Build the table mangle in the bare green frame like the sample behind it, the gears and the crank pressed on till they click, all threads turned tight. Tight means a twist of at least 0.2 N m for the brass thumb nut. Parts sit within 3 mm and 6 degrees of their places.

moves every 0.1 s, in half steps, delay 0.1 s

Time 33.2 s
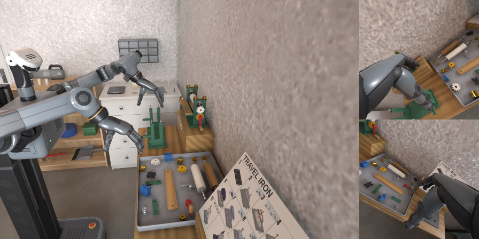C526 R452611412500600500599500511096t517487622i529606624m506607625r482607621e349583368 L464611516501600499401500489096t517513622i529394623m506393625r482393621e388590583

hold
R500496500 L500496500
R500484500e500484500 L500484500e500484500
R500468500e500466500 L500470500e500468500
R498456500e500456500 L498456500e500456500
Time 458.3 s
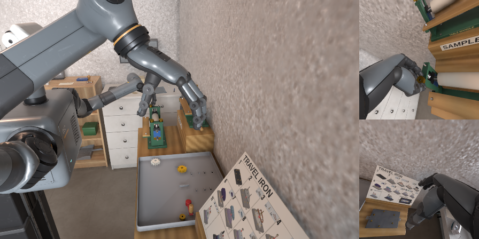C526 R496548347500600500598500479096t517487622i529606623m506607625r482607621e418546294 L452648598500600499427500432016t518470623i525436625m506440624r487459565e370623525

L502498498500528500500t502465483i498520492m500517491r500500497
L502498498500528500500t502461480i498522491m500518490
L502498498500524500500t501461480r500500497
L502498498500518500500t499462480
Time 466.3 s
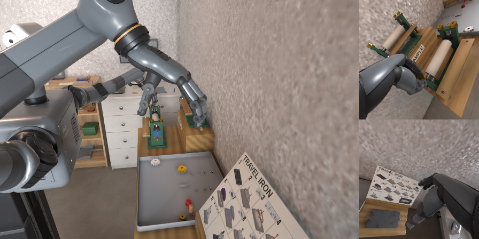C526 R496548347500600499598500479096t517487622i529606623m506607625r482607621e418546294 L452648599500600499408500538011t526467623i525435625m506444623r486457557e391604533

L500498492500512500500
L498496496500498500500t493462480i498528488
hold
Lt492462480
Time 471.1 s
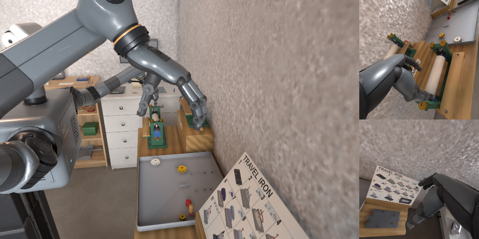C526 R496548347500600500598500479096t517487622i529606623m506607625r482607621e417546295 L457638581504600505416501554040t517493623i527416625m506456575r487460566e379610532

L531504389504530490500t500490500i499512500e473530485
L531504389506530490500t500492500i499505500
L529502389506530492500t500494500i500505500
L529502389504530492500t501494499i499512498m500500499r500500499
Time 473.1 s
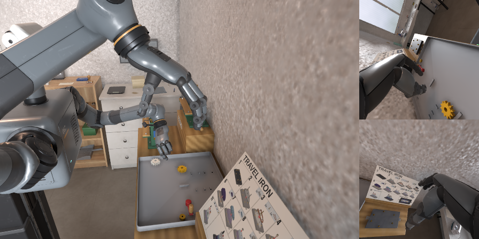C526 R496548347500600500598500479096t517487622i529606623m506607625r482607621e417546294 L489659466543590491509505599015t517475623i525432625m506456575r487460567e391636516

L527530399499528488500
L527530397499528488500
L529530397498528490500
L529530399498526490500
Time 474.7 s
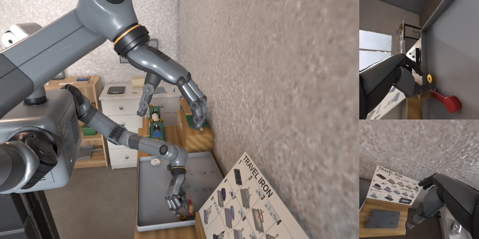C526 R496548347500600500598500479096t517487622i529606623m506607625r482607621e417546295 L506682407548579463560501580015t517475623i525432625m506456575r487460567e424642488

hold
hold
L498508500
L496518500500502498500
L496526500
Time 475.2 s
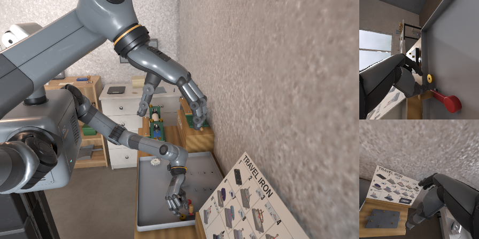C526 R496548347500600500598500479096t517487622i529606623m506607625r482607621e418546295 L506683407548579463560500580015t517475623i525432625m506456575r487460567e424642488

L498530500
L498528500
L498522500
L500512502
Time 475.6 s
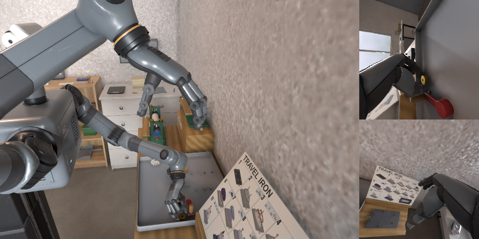C526 R496548347500600500598500479096t517487622i529606623m506607625r482607621e418546295 L505689407549579463561500579015t517475623i525432625m506456575r487460567e423643487

L500506502i500499500
hold
Lt500498500i500503500
Lt500496500i500504500
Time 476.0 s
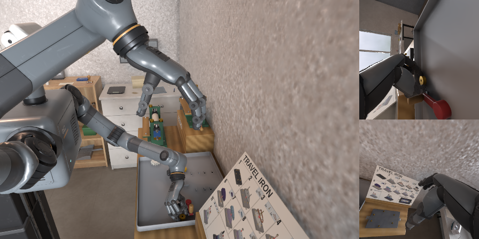C526 R496548347500600500598500479096t517487622i529606623m506607625r482607621e418546294 L505689407549579462561500579014t517475623i525433625m506456575r487460567e423644486

Lt500496500i500505500
Lt500496500i500506500
Lt500499500i500504499m500500499r500500499
Lt501495499i500507498m500500497r500500497
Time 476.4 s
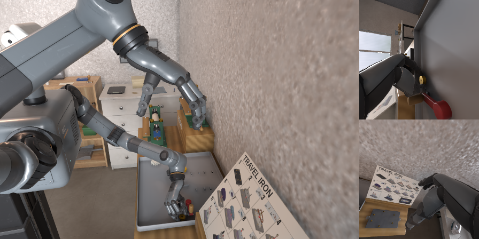C526 R496548347500600500598500479096t517487622i529606623m506607625r482607621e417546294 L505689406549579462561500579011t517473624i525435626m506456575r487460567e423644486

Lt501493498i499508497
Lt501492498i499510497m500500497r500500497
Lm500500497r500500497
Lm500500497r500500497
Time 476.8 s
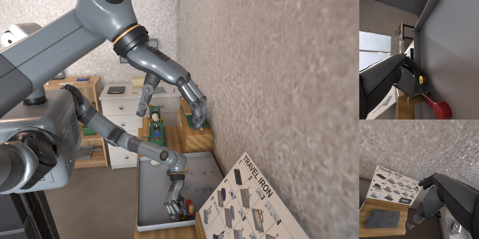C526 R496548347500600500598500479096t517487622i529606623m506607625r482607621e417546294 L505689406549579462561501579009t517471623i525435625m506456572r487460564e423644486

Lm500500497r500500497
L502504504m500500497r500500497
L502494506
L497482514m500500497r500499497
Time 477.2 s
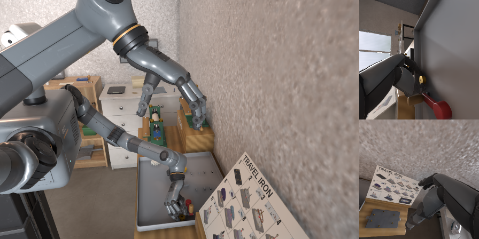C526 R496548347500600500598500479096t517487622i529606623m506607625r482607621e417546294 L505689406549579462561500579009t516471623i525435625m506456569r487460560e423644486

L484480535t501494499i499508498m500500497e477504523
L471490557t501497500i499505499m500499498r500499499
L465496566m500500501r500499501
L467502563t502495499
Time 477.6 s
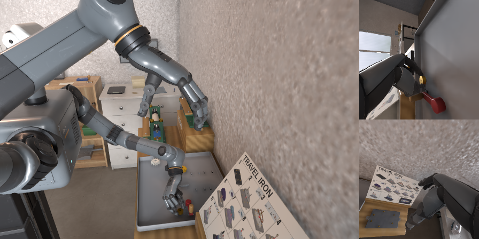C526 R496548347500600500598500479096t517487622i529606623m506607625r482607621e418546294 L502687414549579463561500580010t516472623i525436625m506456565r487459558e418644491

L480512541t501495499m500500502r500500502
L493520518
L500514504
hold
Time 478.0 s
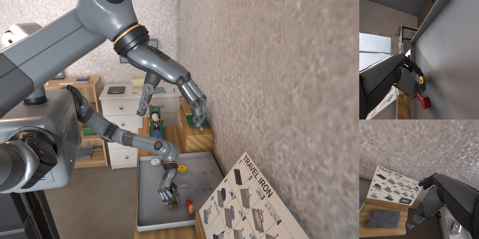C526 R496548347500600500598500479096t517487622i529606623m506607625r482607621e418546294 L497689423549579463561500579010t517472624i525436625m506456567r487459560e412644497

hold
Li500504499m500500501r500500501
Lt501497499i500503499
Lt500499500i500501500
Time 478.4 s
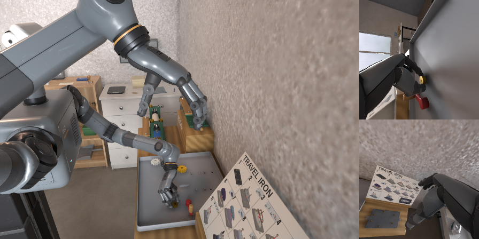C526 R496548347500600500598500479096t517487622i529606623m506607625r482607621e418546294 L497689423549579463561500579010t517472624i525436625m506456567r487459560e412645497

Lt500501500i500499500m500500499r500500499
Lt500501500m500500499r500500499
Lt500502500i500498500
Lt500502500i500497500
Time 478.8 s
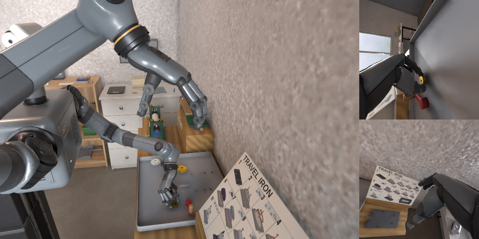C526 R496548347500600500598500479096t517487622i529606623m506607625r482607621e418546294 L497689423549579463561500579012t516474624i525435625m506456567r487459560e412645497

Lt500505500i501493500m500500501r500500501
Li501492500m500500504r500501504
Lm500500505r500501505
Lt500501500i500496500m500500505r500501505
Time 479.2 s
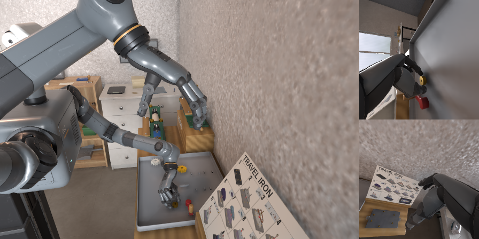C526 R496548347500600500598500479096t517487622i529606623m506607625r482607621e418546294 L497689423549579463561500579019t516478624i526430625m506456569r487459561e412645497

L500502500m500500504
Lr500500502
Li500499500
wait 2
L500486500i500500499
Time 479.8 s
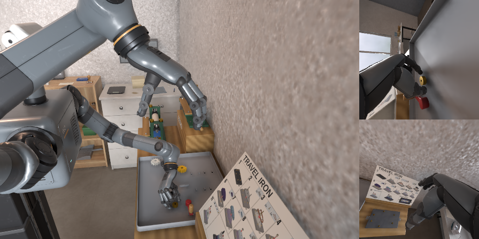C526 R496548347500600500598500479096t517487622i529606623m506607625r482607621e418546294 L497689423549579463561500579021t516479624i526427625m506456574r487460566e412645497

L500470498i500501500
L500462498
L500466500
L500478500i500501500
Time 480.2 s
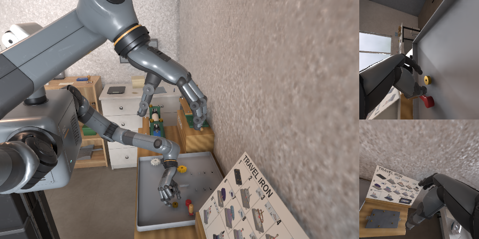C526 R496548347500600500598500479096t517487622i529606623m506607625r482607621e418546294 L497684423549579463561500579021t516479624i526428625m506456574r487460567e412644498

hold
hold
hold
Lt501501500i500499501m500500501
Lt500508501i501490502m500499512
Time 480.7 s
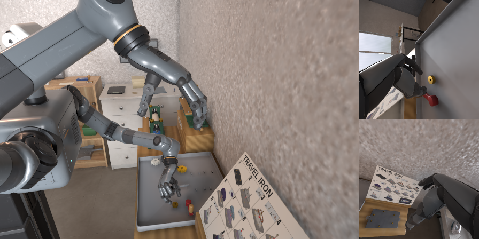C526 R496548347500600500598500479096t517487622i529606623m506607625r482607621e418546294 L497682423549579463561500579021t516479624i526429625m506456574r487460567e413643498

Lt500520501i502478502m500489532
Lt500528499i503471499m500460546
Lt501526497i502477497m500441537
Li501487497m500453518
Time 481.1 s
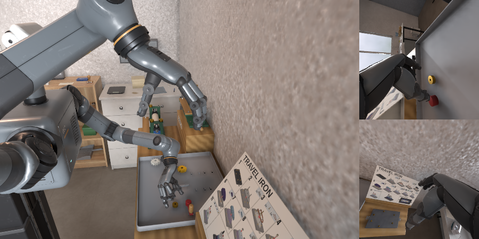C526 R496548347500600500598500479096t517487622i529606623m506607625r482607621e418546294 L497682423549579463561500579066t516501624i528403626m506435616r487460567e413643498

Lt500508498i501494498m500471502
Lm500489499
Li500498499
hold
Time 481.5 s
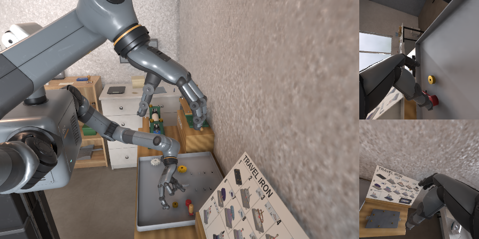C526 R496548347500600500598500479096t517487622i529606623m506607625r482607621e418546294 L497682423549579463561500579096t517513622i529394623m506394625r487460567e413643498

L500498500500498502500t500495502i499506501m500506500
L500498500500492506500t500489502i499511501m500512500
L500496498501480512500t500489502i499515501m500512500
L500494496503468520500t500490500i499513500m500512500
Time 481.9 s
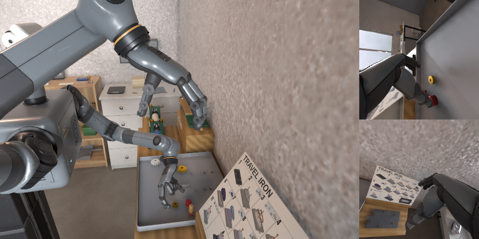C526 R496548347500600500598500479096t517487622i529606623m506607625r482607621e418546294 L497682423548581465557502582087t517506624i528403625m506402625r487460567e413643498

L500490496503460526500t500489500i499512500m500512500
L502490496505456530500t500490500i499512500m500512500
L504492496505456530500t500488500i499512500m500512500
L504492496503454530500t500489500i499512500m500512500
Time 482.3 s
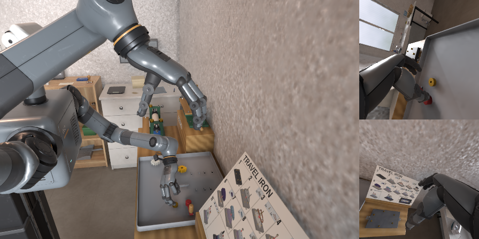C526 R496548347500600500598500479096t517487622i529606623m506607625r482607621e418546294 L497680422539590481529508595060t517493624i527419625m506416625r487460567e412644497

L502492498503454532500t500490500i500505500m500511500
L502490498505454532500t500490500i500505500m500505500
L504490498505454530500t500501500i500501500m500501500
L504492498505454530500t500497499i500505499m500503499r500500499
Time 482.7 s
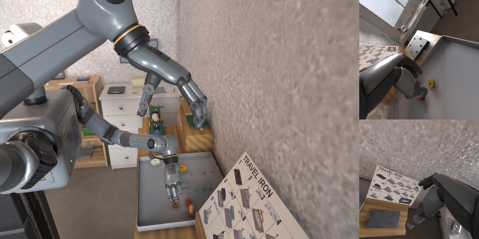C526 R496548347500600500598500479096t517487622i529606623m506607625r482607621e418546294 L497678422521598494494507600038t517481624i526427625m506427625r487460567e413646494

L506496498503458528500t500498500i500501500m500502500r500500501e507508474
L504502498503466524500t500497500m500501500r500500501
L502514500501476516500t500494499i500502500m500502499r500500498
L502524500502486508500t500499500i500499500m500501500r500500499
